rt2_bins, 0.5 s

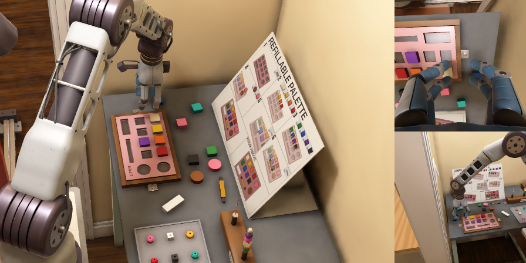R 596 533 70, -7 0 -100, 1 100 0, 36, tips 18 -26 146, 18 26 146, -18 26 147, -18 -26 147. Base. Camera 373 -773 1401, 19 65 -74, 98 -21 6

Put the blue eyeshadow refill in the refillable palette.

0 143 161 111 128 116 125 183 128 128 128 128 128 128 128 128 128 128 128 128 128 128 128
